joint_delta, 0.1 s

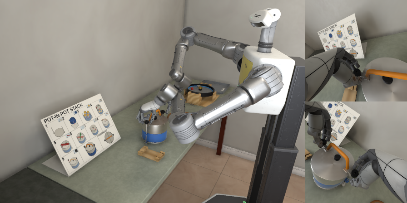R joints 91 56 -111 123 -145 60 -59, 537 -172 148, 3 13 -99, 99 -15 1, 31, tips 15 27 134, 25 74 135, 7 74 135, -11 44 71. L joints 54 28 -72 109 22 -90 100, 616 -12 150, 2 -14 -99, -98 -19 0, 30, tips 15 -28 134, 26 -73 135, 6 -74 135, -11 -44 70. Torso joints 791. Base. Camera 439 1290 822, 10 -92 -39, -99 -13 4

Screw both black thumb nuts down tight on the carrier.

R521534462489467354391494t501505500i500496500m500496500r500500500 L494435517459483358629493t501495500i500505500m500504500r500500501 B500500500
